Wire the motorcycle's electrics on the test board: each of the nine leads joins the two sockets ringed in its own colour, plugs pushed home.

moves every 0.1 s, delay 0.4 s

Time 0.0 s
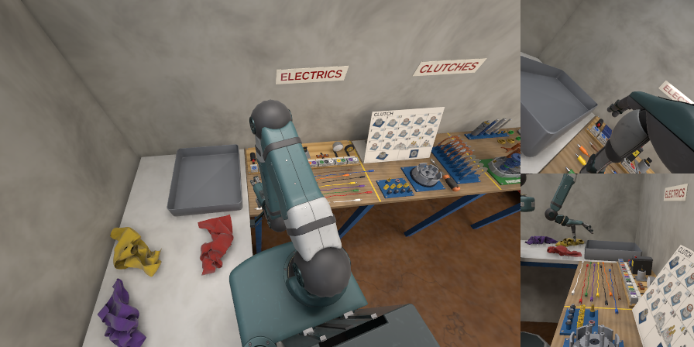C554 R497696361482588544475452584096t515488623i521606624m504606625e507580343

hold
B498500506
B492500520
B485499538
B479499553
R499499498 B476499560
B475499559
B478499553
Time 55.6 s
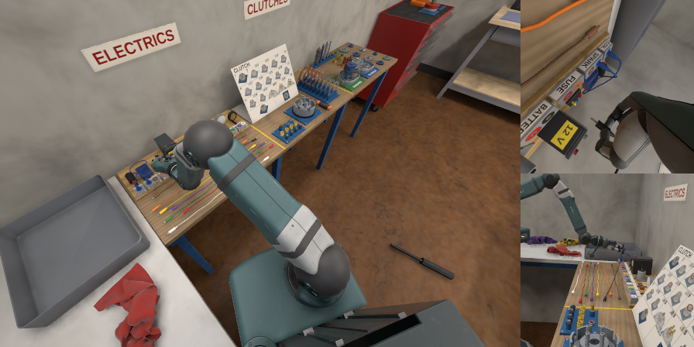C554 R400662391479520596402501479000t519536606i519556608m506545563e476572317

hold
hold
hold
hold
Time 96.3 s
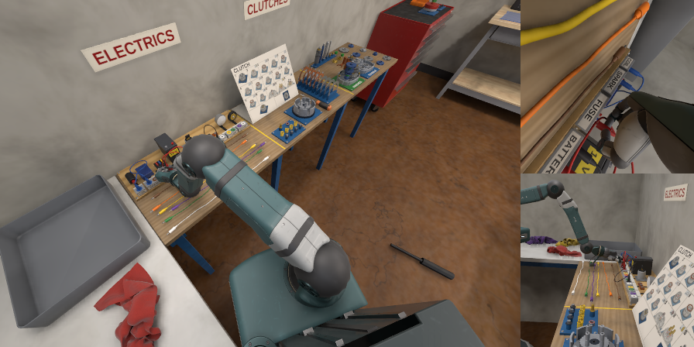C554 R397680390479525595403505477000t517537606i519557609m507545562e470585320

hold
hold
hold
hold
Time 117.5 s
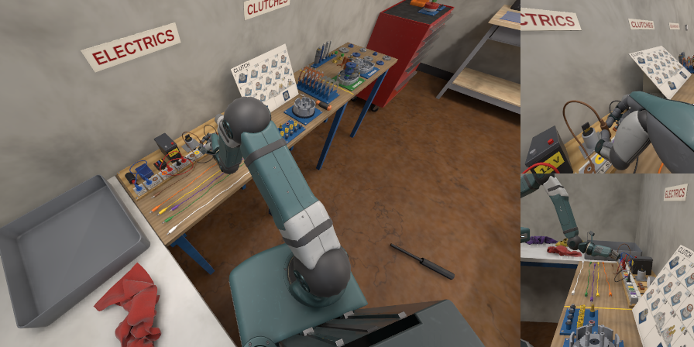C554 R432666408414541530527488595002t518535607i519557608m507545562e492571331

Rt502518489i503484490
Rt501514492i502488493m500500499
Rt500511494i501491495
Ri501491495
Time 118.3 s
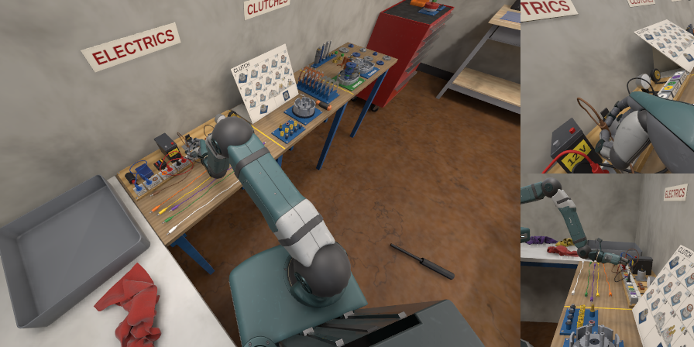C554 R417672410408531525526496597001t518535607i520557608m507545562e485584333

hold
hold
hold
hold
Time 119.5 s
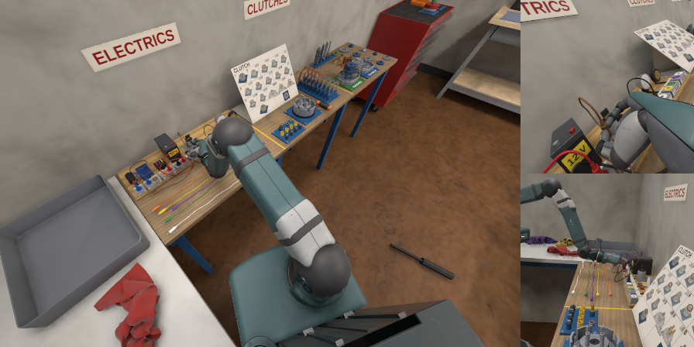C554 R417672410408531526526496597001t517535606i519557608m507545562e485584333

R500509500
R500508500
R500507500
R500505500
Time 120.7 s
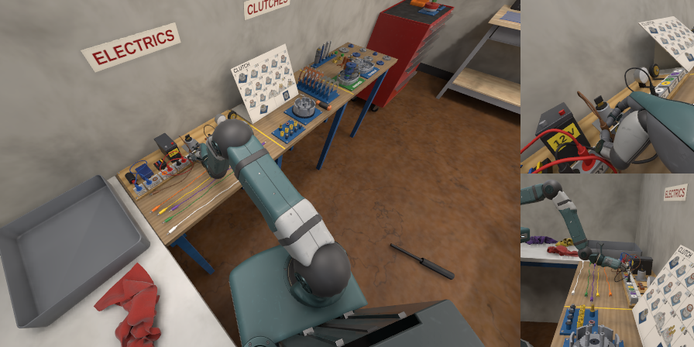C554 R418681409413543522523497597001t518535606i520557608m507545562e485586334

Rt502513493i503488493
Rt502515492i503486492
Rt501515492i502486491
R500502500t502519488i504482487
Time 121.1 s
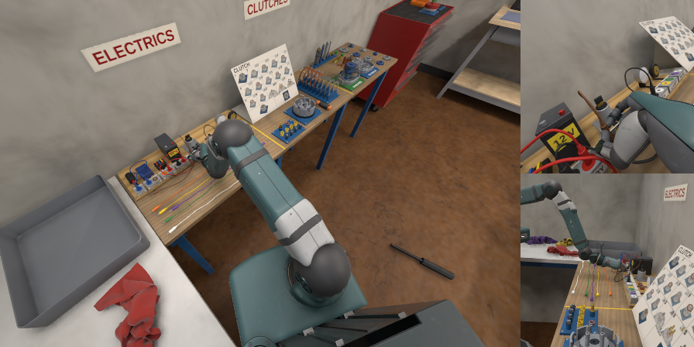C554 R418681409413543522523497597001t518535607i518556609m507545562e485586334

R501504500t503523485i505479484
R501509500501500500500t503525483i506477482
R501512500503500500500t504528480i506475479
R501513499503499499500t503529478i506474477
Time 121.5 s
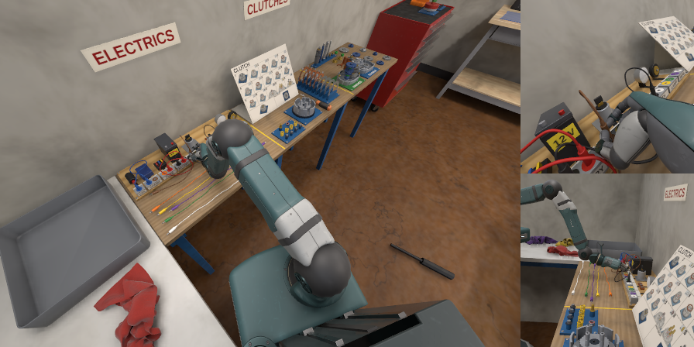C554 R418681409413543522523496597001t518535607i518556609m507545562e485586334

R502515499502499498500
R502514499502500499500
R502514499t500527479i506473477
R502513499499500499500
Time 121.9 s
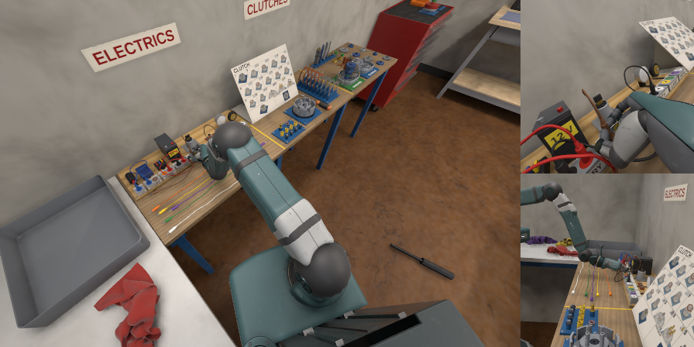C554 R418683410412542523523494597000t520536607i519556609m507545562e484589335

R502511499498500499500
R501507499496501500500
R501503499495501501500
hold
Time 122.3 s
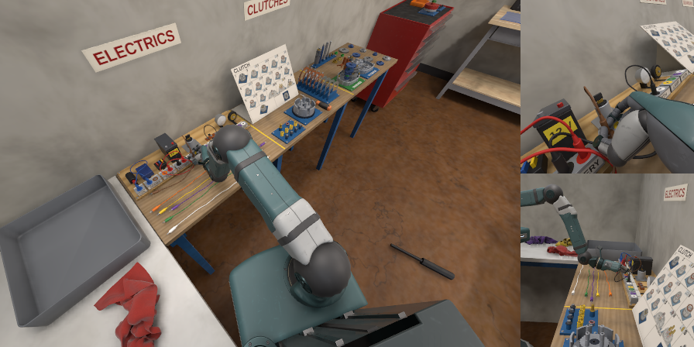C554 R418685410412542524522489597000t524537606i519557609m507545562e483592336

R501503499
hold
hold
R501502499t500526480i506473478
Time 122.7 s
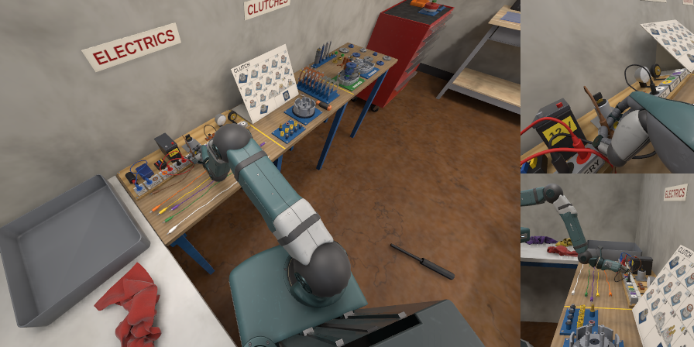C554 R418685410413543523522492597000t524537606i519557609m507545563e484590335

R501499500t498518488i504482486m500500502
R500494500499500500500t496503498i501497495m500498507
R499487500500499498500t494494500i499506498m500499507
R498481500503496490500t495493500i499507498m500498508
R497479500505493480500t497494500i499507500m500500506
R497488500507489472500m500499504
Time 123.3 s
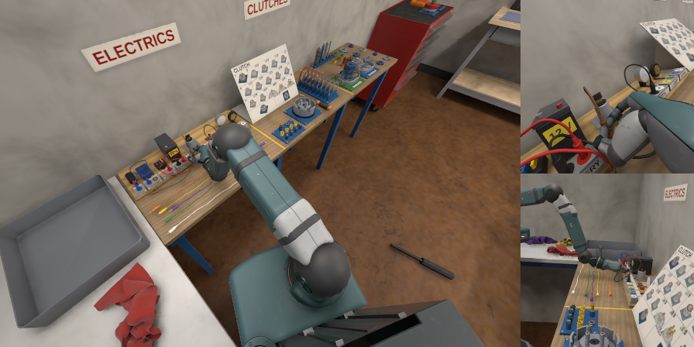C554 R418684410413543523522493597000t523537606i519557609m507545563e484590335

R498496500508487469500t500499500i500500501m500500502
R499499500507485469500t501501500
R500499500507483470500
R499499501507482470500
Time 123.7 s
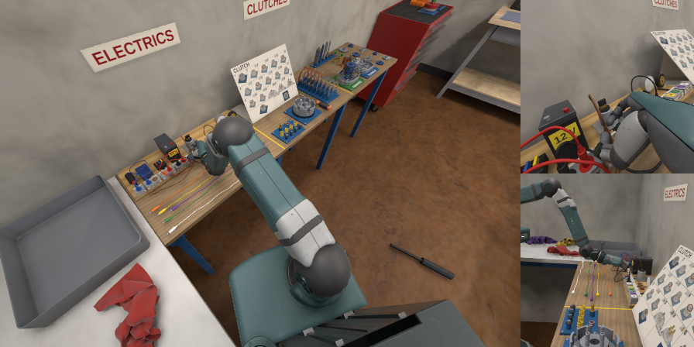C554 R417679410419555520515486598008t517531606i518563607m507543572e485582333

R499500501506481471500
R499500500505481474500
R499499500504482478500
R500500501503486483500
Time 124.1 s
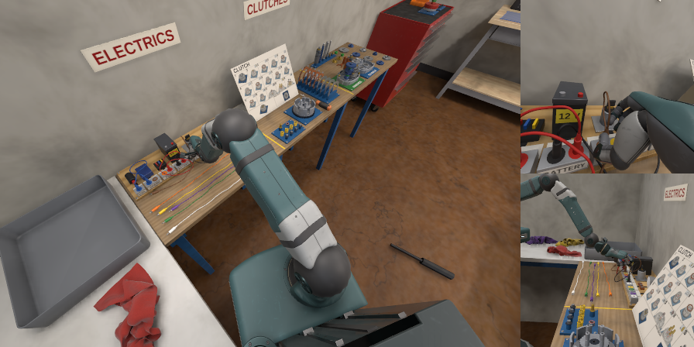C554 R418679409449585513484475596008t517530606i518563608m507543574e487576330

R500500501502489488500
R500500500501494494500
hold
hold
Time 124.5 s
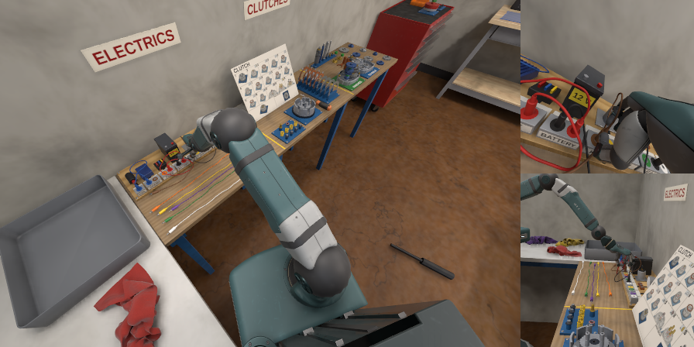C554 R419679409482598510450482584008t518530607i518563608m507543574e486575329

hold
hold
R500501501t500504500i501495500
R499501501
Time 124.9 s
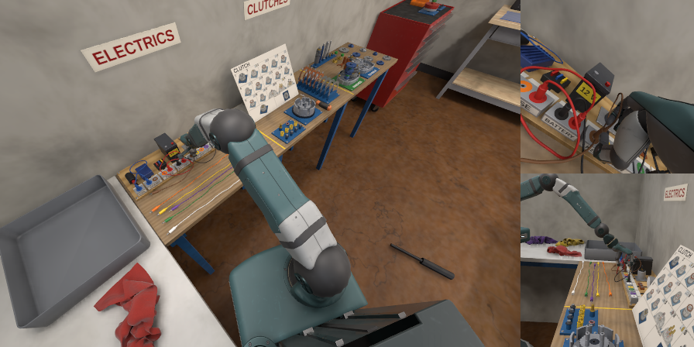C554 R420679410492599511440486579008t518530607i518563608m507543574e486576329

Rt500504500i500495500
R500500500t500503500i500495500
Rt500497500i500495500
Ri501495500
Rt500499499i500499499
Rt501504498i501497498m500500499
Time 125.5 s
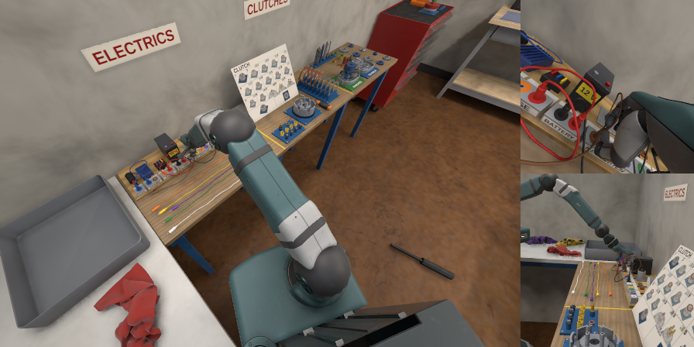C554 R419680410492599511440486579002t518534607i519559608m507543574e486576329

Rt500505498m500500498
Rt500504498
Rt500505498i500496498m500500498
Rt500505498i500495498
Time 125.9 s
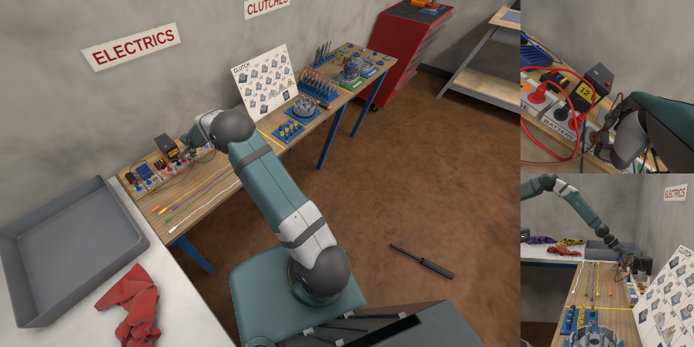C554 R419680410492599511440486579002t518532607i519554608m507543574e486576329

Rt501506497i501494497m500500498
Rt500507497i501493497
R501501501
R501503501t501508496i502492496
R501505500
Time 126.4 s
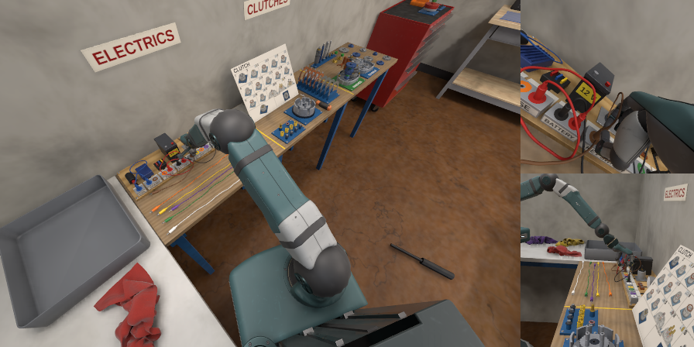C554 R419680410492599511440486579000t518534606i519554608m507543571e486576329

R501508500500500500500t501510495i502491495m500500499
R501511499
R502513499t501511495i500490494
R501514499
R501515500
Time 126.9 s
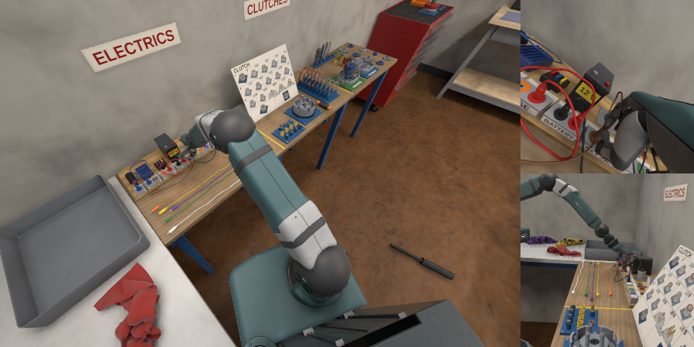C554 R419680410491599511440486579000t518534606i520554608m507543570e486576330

Rt502513494i502488495m500501499
hold
hold
R502511500t502514493i502486494
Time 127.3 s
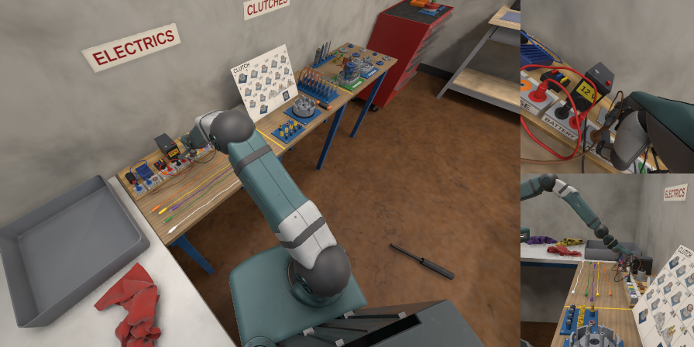C554 R419681410491599512440485579000t517534606i519555606m507543569e485577330

R502508500
Rt502515492i502486493m500500499
R502508500
Rt503516491i503485492
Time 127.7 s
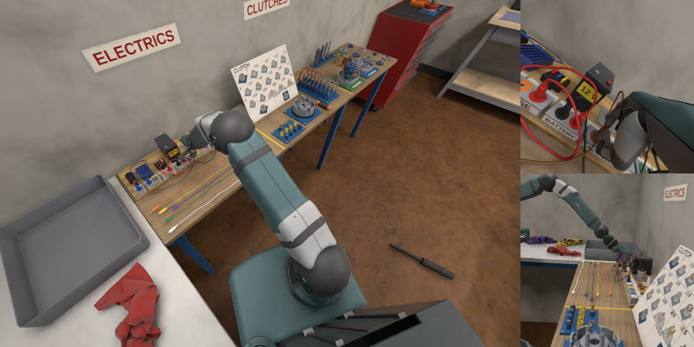C554 R419681410491599512440485579000t517535606i519555606m507544568e485577331

hold
Rt503518490i503484491
R502507501
R503507501
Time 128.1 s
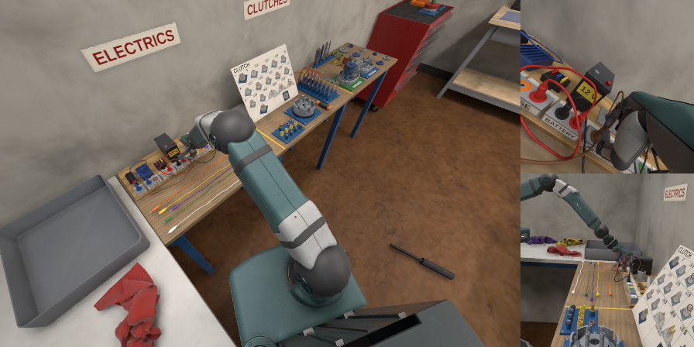C554 R419680410491599511440486579000t517534606i519554607m507544568e486577330

Rt503519488i504483490m500500499
hold
R502511501t503520487i504482489
R502516501
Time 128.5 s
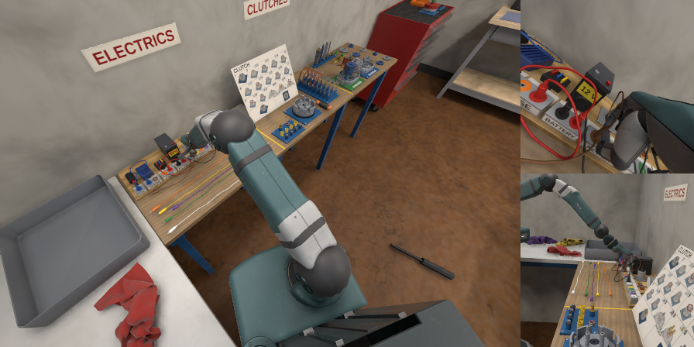C554 R419680410491599511440486579000t517534607i519554607m507544567e486576330

R502518500t503521487m500500499
R502519500i504481488
Rt503522486i504480488
R502518501
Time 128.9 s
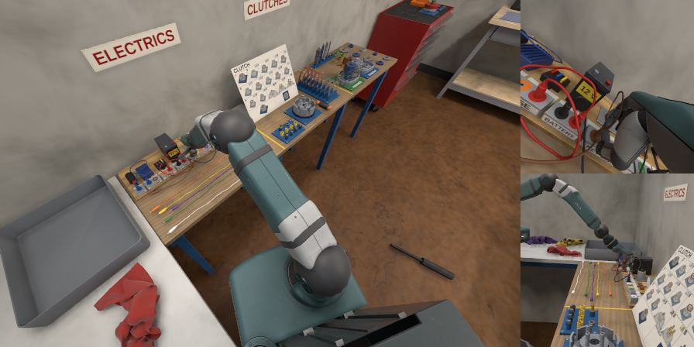C554 R419680410491599512440485579000t517534607i519554607m507544567e486577330

R502514501
R502510501t503523485i504479486m500500499
hold
R503510501t504524484i505478485
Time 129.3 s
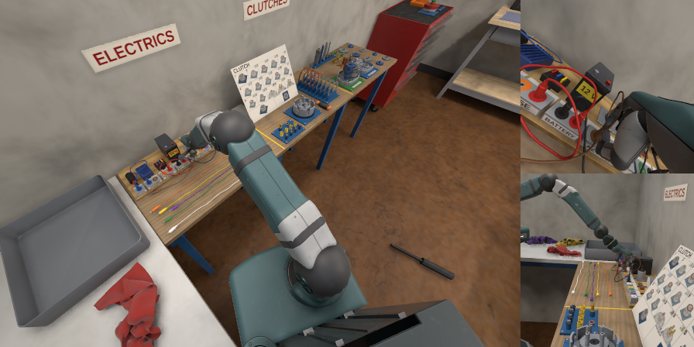C554 R419681411491599512440485579000t517534606i519555606m507544566e485577331

hold
R502510501t504525483
R502509500t504526482i505477484m500501499
R501505500
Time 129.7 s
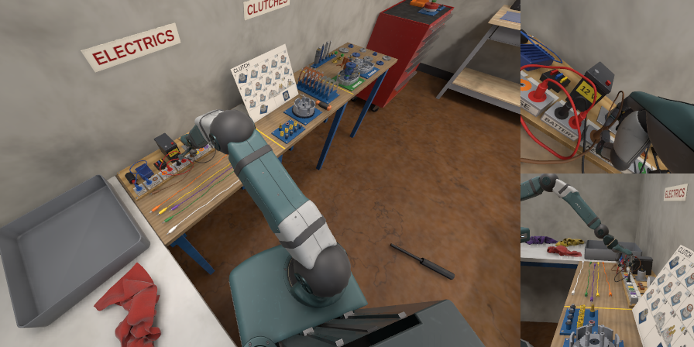C554 R419680410491599511440486579000t517534606i519554607m507544565e486577330

R500501500
R500498501t505528479i506476481
R500496501
R500494500i506476480m500500499
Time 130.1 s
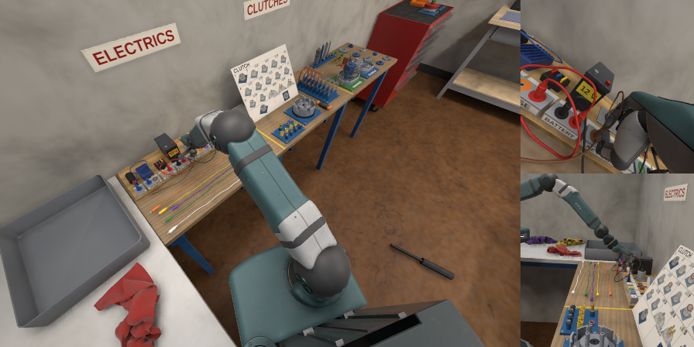C554 R419680410491599511440486579000t517534607i519554607m507544565e486576330

R500491500t504526482i505478483
R500489500t505528479i506476480
R500491499t506528477i507475476
R500496498t507526479i507476476
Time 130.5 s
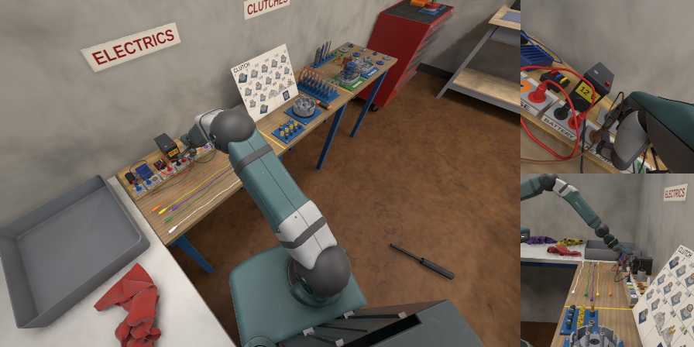C554 R420679410492599511440487579000t517534608i519553608m507545564e486576329

hold
hold
Rt507526478
Ri507475475
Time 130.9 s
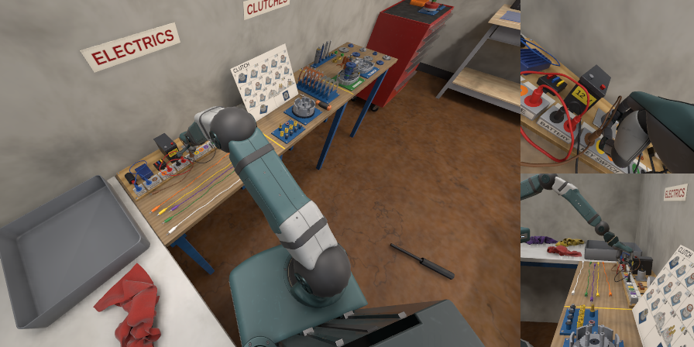C554 R420676410492599511440486579000t516541605i520549607m507545563e487574328

hold
hold
hold
R503499500t506524482i506478479m500500501
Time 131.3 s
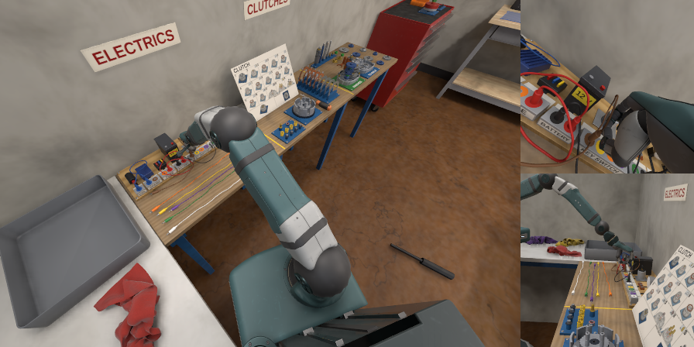C554 R420676410492599511440486579000t516541606i519549608m507545563e487574328

R506499501500502501500t504512492i503491490m499499505
R509499502499507506500t502495500i499508498m499499509
R510500501498512512500t502488501i498514500m500499506
R509502500497517518500i498514501m500500503
R507504498496519523500i499509502m500500502
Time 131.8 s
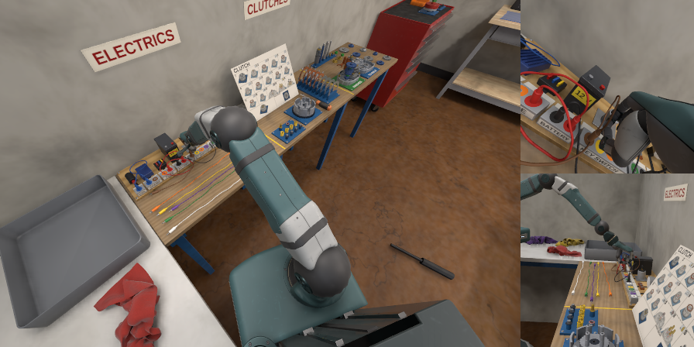C554 R420676410492599511440486579000t516542606i519550608m507545563e487574328

R506506497496519526500
R505506497495518527500t500499500m500500502
R504506497494517527500m500500503
R504506497494516528500
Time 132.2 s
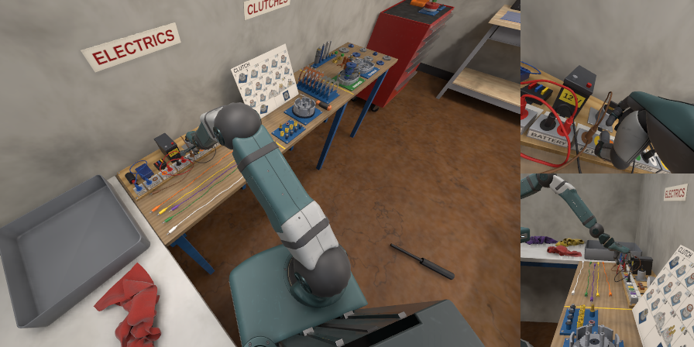C554 R423676410473596511461478590007t517532606i518563608m506544570e489572329

R503506496494514529500
R502506496494513530500
R499508497493511531500
R496508499493509529500
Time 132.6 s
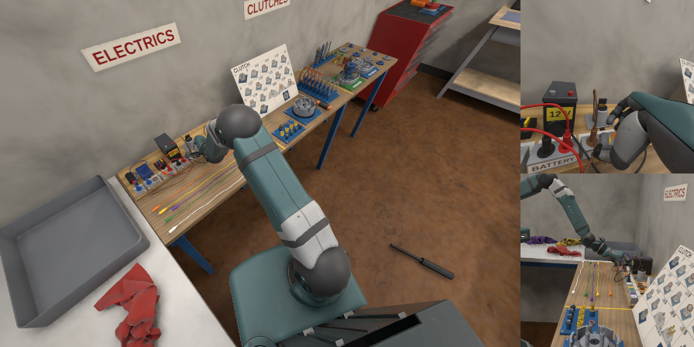C554 R424678409440579516496477597009t518530607i518565608m506544573e489573330

R493507501494506523500
R491506502496503516500
R491505503498501508500
R492504503
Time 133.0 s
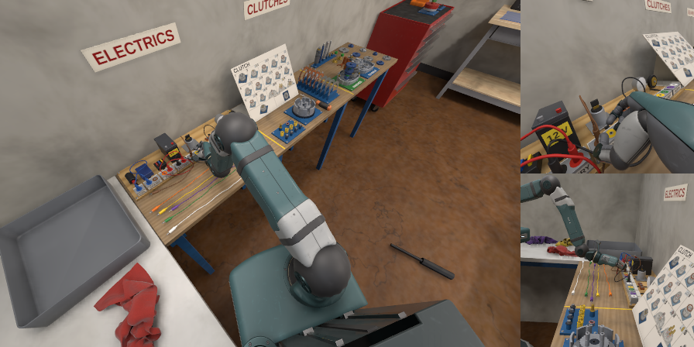C554 R423680408415547524522490597009t518530606i518565608m506544574e487581333

R493503502500499500500
R495502501
hold
R500501500
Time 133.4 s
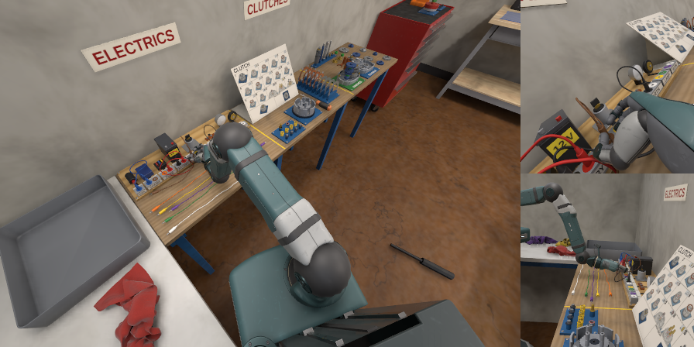C554 R419681409408531526527500596009t518530606i518565608m506544574e484589335

hold
R500500500
hold
hold
Rt500505500i500495500
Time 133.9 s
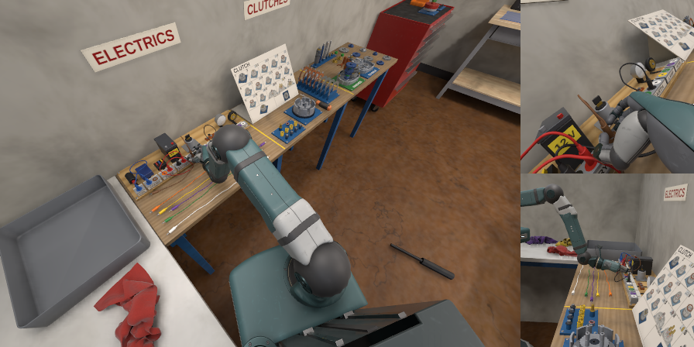C554 R417682409408531525526500597009t518530606i518565608m506544574e483591335

hold
Ri500495500
Ri501494500
Rt500496500i501494500
Rt500497499i500499499
Rt501510494i502489493m500500498
Rt502522488i504481486m500500497
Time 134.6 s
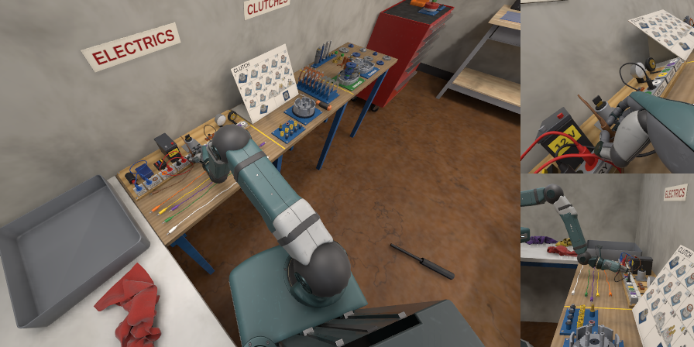C554 R417682409408531525526500597003t518534607i518560608m506544574e483591335

Rt504528482i506475480m500500497
Rm500500497
Rt504527481i506474479m500500497
Rt504527480i506474478m500500497
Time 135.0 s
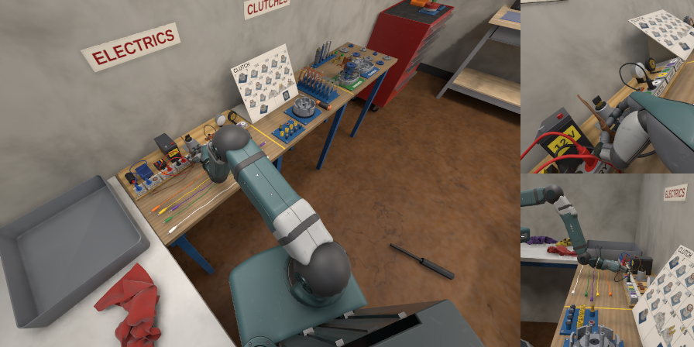C554 R417682409408531525526500597002t518533605i519557608m506544574e483591335

Rm500500497
Rt504527479i507473477m500500497
hold
Rt504527479i507472477m500500497
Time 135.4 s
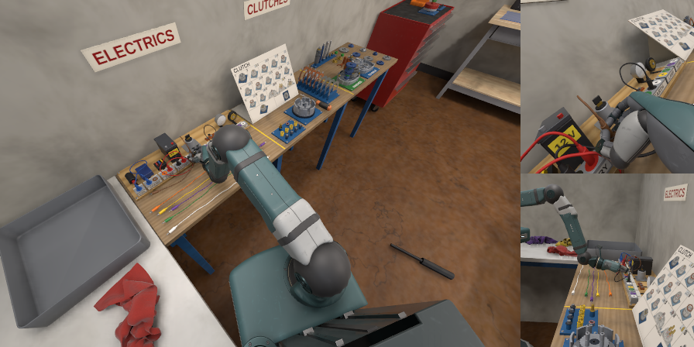C554 R417682409408531525526500597000t518536606i519557608m506544570e483591335

R500499500
R500497500
R500494500t504528478i507472476m500501498
R500491500
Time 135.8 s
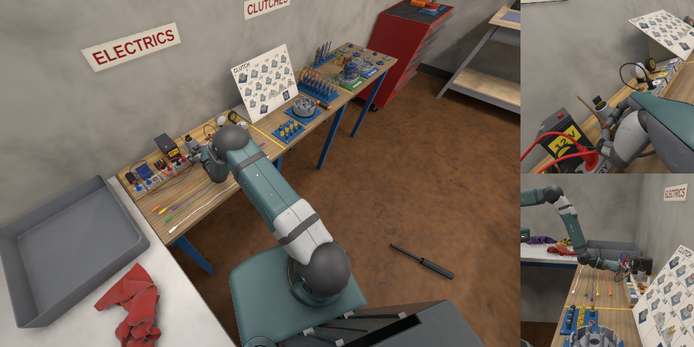C554 R417682409408531525526500597000t518536606i518557609m506544567e483591335

R501489500
R501490500
R501495501
R500498500
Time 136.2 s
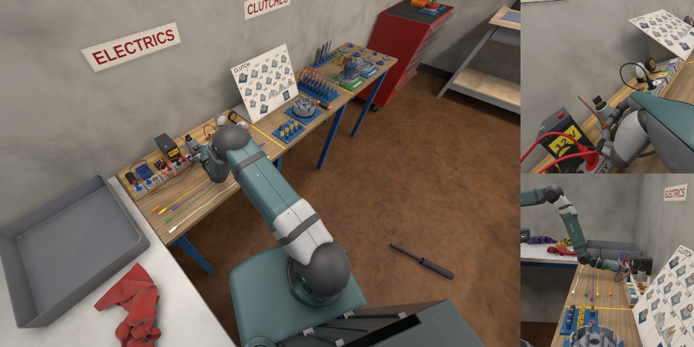C554 R417682409408531525526500597000t517537606i518557609m506544564e484590335

hold
hold
hold
hold
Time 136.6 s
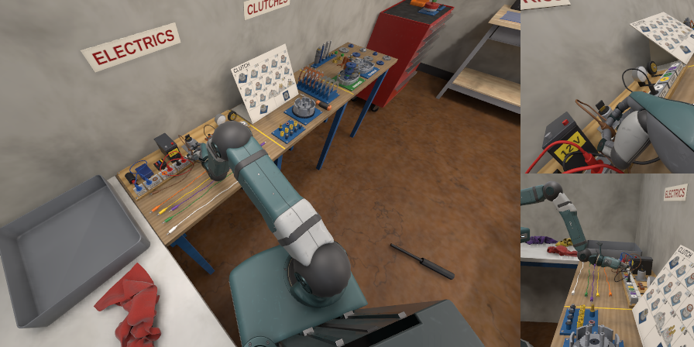C554 R417678409408531525526500597000t516538606i518557609m506545563e484588334

R501497501t505525482i506473479
R502495502t505523483i506474480
R504497505500501500500t505523484i506475481
R506501507t505522485i506476482
R505505506500501500500i505477482
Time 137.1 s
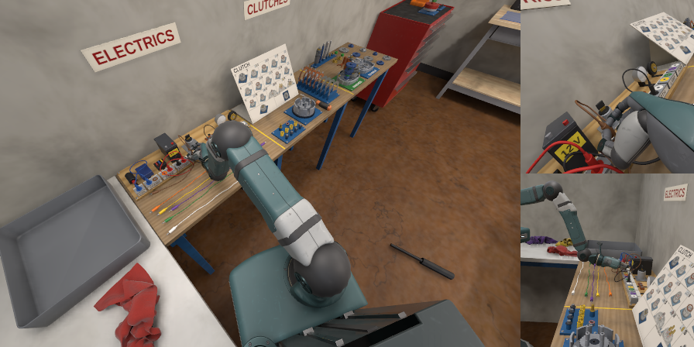C554 R417678409408531525526500597000t516538606i518557609m506545563e484587334

R502507503t504521486i505477483
R501505501
R500502499
R496501496500499500500
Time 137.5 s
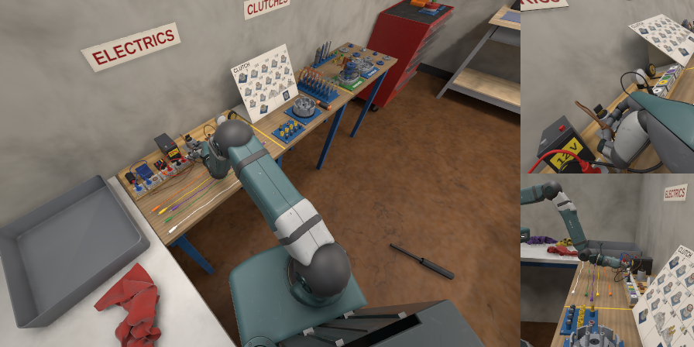C554 R419677411409531526528500596000t516537606i518556609m506545563e485587335

R493500492500498500500i505478484
R491500491500498500500
R490500490500498500500
R491500491500498500500
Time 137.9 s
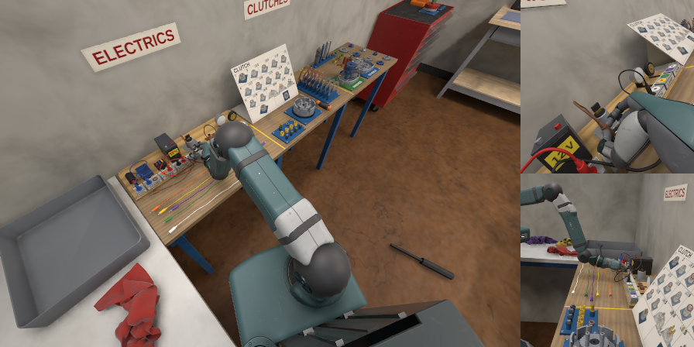C554 R419679412409531526528500596000t516537606i519556609m506545563e485589335

R492499492500498500500
R495499495
R498500498
hold
